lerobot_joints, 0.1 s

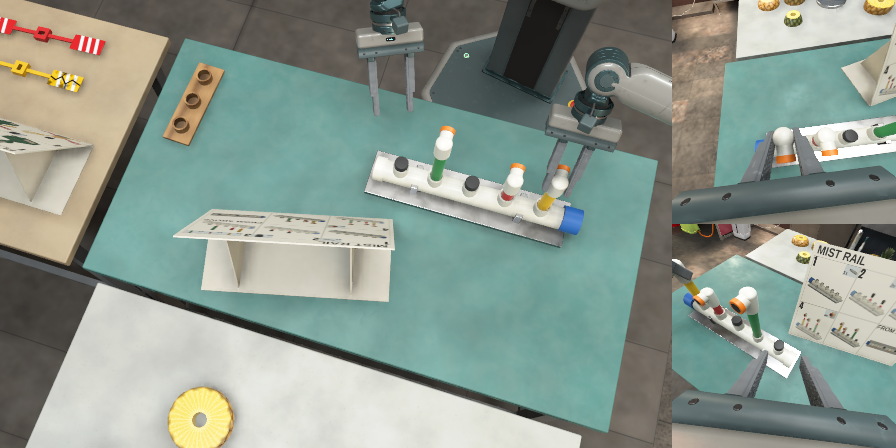R joints 89 51 -71 126 -104 76 40, 601 -148 213, 50 37 -79, 60 -80 0, 59. L joints 97 45 -81 129 -109 100 93, 589 222 194, 51 11 -85, 22 -97 1, 33. Torso joints 623. Base. Camera 1235 141 1476, -26 -20 -94, -51 86 -4
{"right_j1.pos": 89.1, "right_j2.pos": 50.6, "right_j3.pos": -70.6, "right_j4.pos": 126.4, "right_j5.pos": -103.8, "right_j6.pos": 75.8, "right_j7.pos": 40.2, "right_grip.pos": 46, "left_j1.pos": 97.1, "left_j2.pos": 45.4, "left_j3.pos": -80.7, "left_j4.pos": 129.0, "left_j5.pos": -109.1, "left_j6.pos": 100.5, "left_j7.pos": 92.7, "left_grip.pos": 25, "t1.pos": 622.8, "forward.pos": 0.0, "left.pos": 0.0, "turn_left.pos": 0.0}

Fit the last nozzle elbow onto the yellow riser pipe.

{"right_j1.pos": 89.1, "right_j2.pos": 50.6, "right_j3.pos": -70.6, "right_j4.pos": 126.5, "right_j5.pos": -103.8, "right_j6.pos": 75.8, "right_j7.pos": 40.2, "right_grip.pos": 46, "left_j1.pos": 96.2, "left_j2.pos": 45.4, "left_j3.pos": -81.1, "left_j4.pos": 129.2, "left_j5.pos": -110.0, "left_j6.pos": 100.2, "left_j7.pos": 93.0, "left_grip.pos": 18, "t1.pos": 622.9, "forward.pos": 0.0, "left.pos": 0.1, "turn_left.pos": 0.0}
